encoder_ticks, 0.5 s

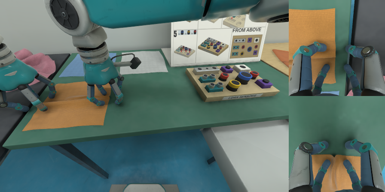R joints 73 -5 -76 60 68 -83 -62, 394 106 792, 1 -2 -100, -78 63 -2, 48, tips 0 -32 123, 31 0 123, 0 29 122, -29 0 122. L joints 52 68 -74 116 -111 73 -158, 373 312 793, 1 3 -100, -77 64 1, 51, tips 0 33 123, 37 0 123, 0 -32 123, -32 0 123. Torso joints 445. Base. Head 0 46. Camera 156 0 1038, 70 0 -72, 0 -100 0
2883,1991,1181,2734,2818,1102,1339,48,0,-32,123,31,0,123,0,29,122,-29,0,122,2643,2816,1202,3364,781,2876,251,51,0,33,123,37,0,123,0,-32,123,-32,0,123,445,0,0,2048,2048,2570

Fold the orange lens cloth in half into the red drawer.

2883,1987,1180,2727,2817,1104,1338,56,0,-33,123,32,0,123,0,36,125,-35,0,123,2642,2813,1200,3361,777,2875,254,53,0,33,123,30,0,123,0,-33,123,-32,0,123,444,0,0,2048,2047,2570
